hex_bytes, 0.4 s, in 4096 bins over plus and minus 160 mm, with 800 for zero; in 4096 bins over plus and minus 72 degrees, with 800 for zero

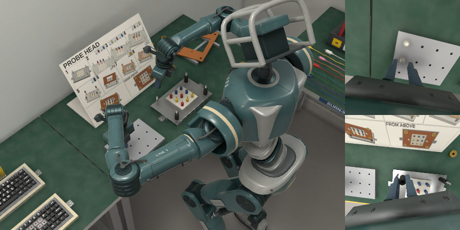R -65 1229 1147, -19 98 8, 40 1 92, 17. L -203 1304 881, 0 100 0, 68 0 74, 28. Base. Camera 1357, -1 78 62, 100 1 0

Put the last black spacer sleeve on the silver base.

7BA7048417FF7FD7E7FFF800800800800800800BE5800800800
